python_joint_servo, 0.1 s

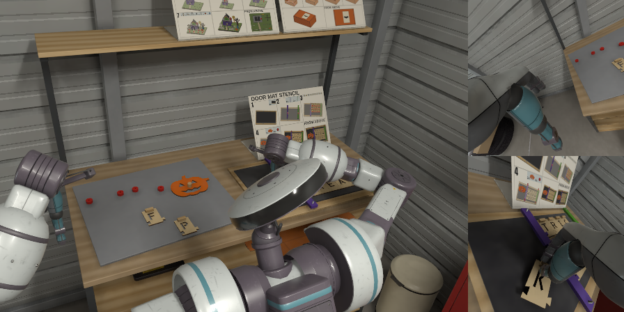R joints 115 65 -70 121 54 -113 102, 685 -384 56, -1 -1 -100, 52 -85 0, 6, tips 21 44 153, 28 70 154, 6 71 154. L joints 29 85 60 130 90 -110 46, 455 476 303, 0 1 -100, -97 -26 0, 119, tips 21 14 152, 30 -130 154, 6 -130 154. Torso joints 280. Base. Camera -449 439 1021, 75 -40 -53, -44 -90 6
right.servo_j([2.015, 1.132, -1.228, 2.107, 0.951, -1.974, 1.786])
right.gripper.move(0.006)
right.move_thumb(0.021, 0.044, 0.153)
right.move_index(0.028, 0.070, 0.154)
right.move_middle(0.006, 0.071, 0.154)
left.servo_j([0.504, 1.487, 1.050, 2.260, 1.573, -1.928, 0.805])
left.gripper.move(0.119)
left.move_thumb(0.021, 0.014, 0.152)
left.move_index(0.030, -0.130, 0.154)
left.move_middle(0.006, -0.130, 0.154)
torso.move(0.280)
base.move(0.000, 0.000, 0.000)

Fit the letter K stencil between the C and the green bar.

right.servo_j([2.016, 1.183, -1.212, 2.079, 0.943, -1.883, 1.644])
right.gripper.move(0.000)
right.move_thumb(0.024, 0.068, 0.144)
right.move_index(0.029, 0.054, 0.148)
right.move_middle(0.006, 0.063, 0.150)
left.servo_j([0.504, 1.489, 1.050, 2.262, 1.575, -1.928, 0.807])
